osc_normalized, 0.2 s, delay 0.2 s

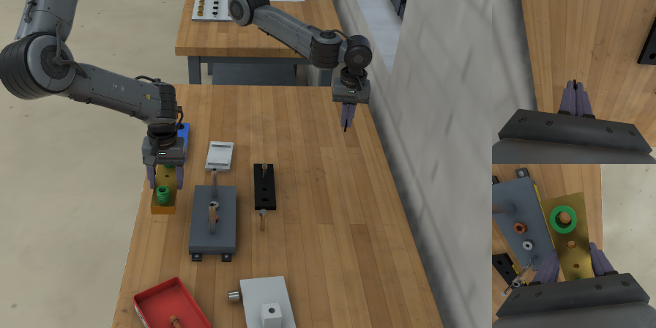R 171 -209 106, 0 0 -100, -73 -69 0, 56. L 359 281 142, 0 0 -100, -80 -60 0, 5. Base. Camera 991 -834 963, -53 59 -62, 73 68 2

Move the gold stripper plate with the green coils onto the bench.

[-0.008, -0.007, -0.109, 0.000, 0.000, 0.000, 0.02, 0.000, 0.000, 0.000, 0.000, 0.000, 0.000, 1.00, 0.000, 0.000, 0.000]
